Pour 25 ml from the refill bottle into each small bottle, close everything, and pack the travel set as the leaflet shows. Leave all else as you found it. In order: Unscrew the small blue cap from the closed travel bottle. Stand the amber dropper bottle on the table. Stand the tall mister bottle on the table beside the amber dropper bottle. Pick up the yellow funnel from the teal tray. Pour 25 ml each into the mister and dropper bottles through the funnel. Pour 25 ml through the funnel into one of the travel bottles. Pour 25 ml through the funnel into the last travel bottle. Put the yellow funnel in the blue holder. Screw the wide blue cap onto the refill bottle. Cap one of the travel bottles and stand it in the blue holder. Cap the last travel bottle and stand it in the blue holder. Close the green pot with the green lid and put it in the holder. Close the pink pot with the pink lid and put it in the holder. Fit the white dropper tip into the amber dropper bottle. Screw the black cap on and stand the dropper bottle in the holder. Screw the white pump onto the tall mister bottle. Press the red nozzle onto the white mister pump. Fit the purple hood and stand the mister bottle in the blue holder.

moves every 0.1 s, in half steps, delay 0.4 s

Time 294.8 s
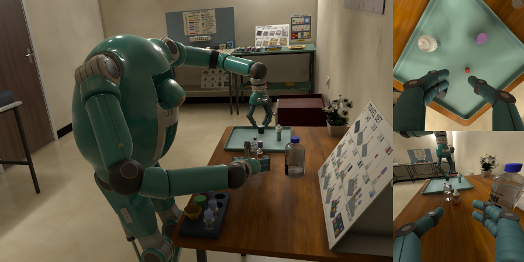C520 R540623517538522590592500461051t500465645i512534647m488533647e447594444 L560625614500600500408500460034t500526645i512475647m488475647e515557673

R499498494502500500500e502494496
hold
hold
hold
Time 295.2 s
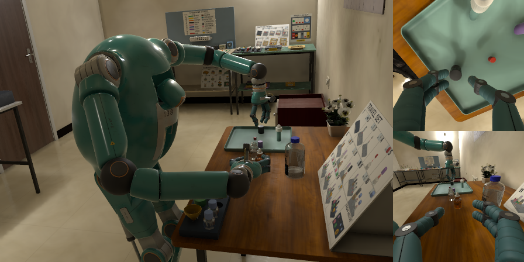C520 R537616503533516593594500467051t500465645i512534647m488533647e444592440 L564628630500600500426500433034t500526645i512475647m488475647e509554678

hold
L500508498
L500516496
L500526496
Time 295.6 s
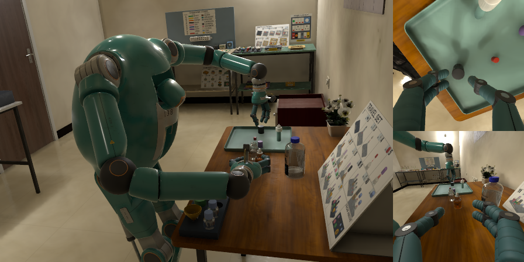C520 R537616502533515593594500467051t500465645i512534647m488533647e445591440 L564628631500600500427500431034t500526645i512475647m488475647e509554679

L500532498
L500528500
L500518500
hold
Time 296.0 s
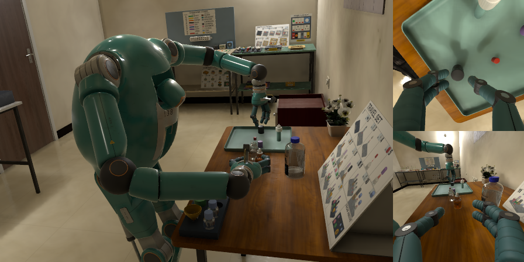C520 R537616502533515593594500467051t500465645i512534647m488533647e445591440 L564630630500600500427500432034t500526645i512475647m488475647e509555678

L500502500
hold
hold
L500500500500502500500t500495500i500505500m500505500
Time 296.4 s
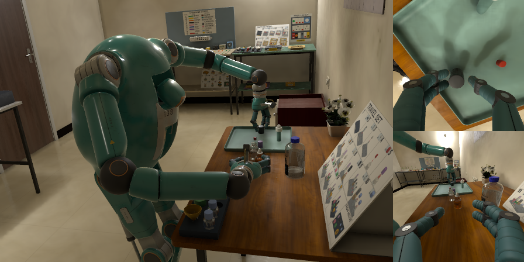C520 R537616502533515593594500467051t500465645i512534647m488533647e445591440 L564636630500600500427500432034t500526645i512475647m488475647e509558677

hold
Lt500495500i500505500m500505500
L500500500500498500500t500495500i500505500m500505500
Lt500495500i500505500m500505500
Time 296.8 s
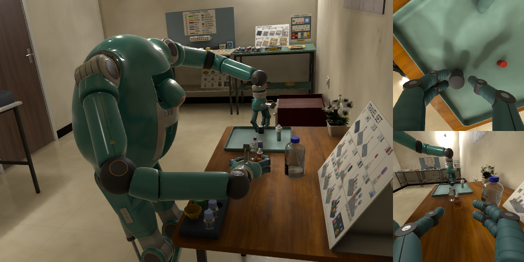C520 R537616502533515593594500467051t500465645i512534647m488533647e445591440 L564636630500600500427500432034t500526645i512475647m488475647e509559677

Lt500500501i500505500m500505500
Lt500495499i500504499m500504499
Lt500485494i500511496m500511496
L500500500t500475488i500517493m500517493
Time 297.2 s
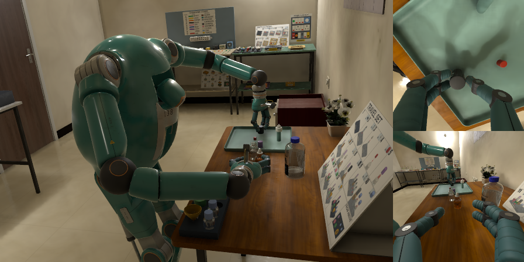C520 R537616502533515593594500467051t500465645i512534647m488533647e445591440 L564636630500600500427500432025t500521645i512480647m488479647e509559677

Lt500473486i500519491m500519491
L500496500t500473487i500520492m500521491
L500484498t500475488
L499472492i500520492
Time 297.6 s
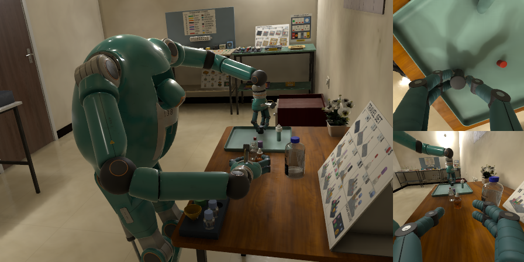C520 R537616502533515593594500467051t500465645i512534647m488533647e445591440 L564636630500600500427500432020t500520646i512482647m488482647e509559677

L495458474500498498500
L489452455498494500500
L485456429498492500500
L481466410500490502500e536514467
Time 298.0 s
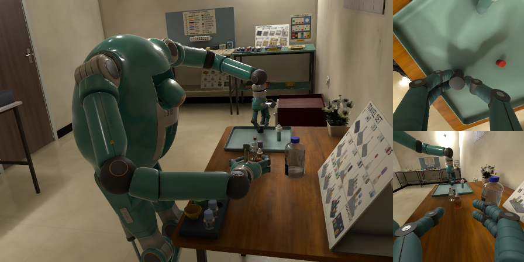C520 R537616502533515593594500467051t500465645i512534647m488533647e445591440 L564634630500600500427500432018t500517645i512483646m488482646e509558677

L478472400500490502500
L478474398500490500500
L478478398500490500500
L478480398500490502500
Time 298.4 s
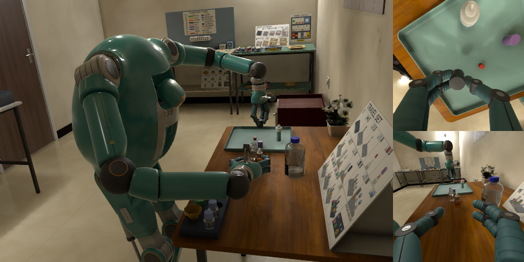C520 R537616502533515593594500467051t500465645i512534647m488533647e445591440 L562626623500600500429500429018t500518645i512483646m488482646e512556676

L478480398498490500500
L476480398498490500500
L476482398500490500500e542516416
L478484398500490500500e546494416
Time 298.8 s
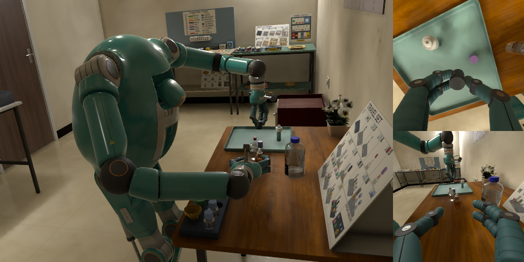C520 R537616502533515593594500467051t500465645i512534647m488533647e445591440 L557619599500600500435500424018t500518645i512483646m488482646e522562664

L478486398500488500500e540492413
L478490400500488500500
L478496402498490500500
L479506412498492500500
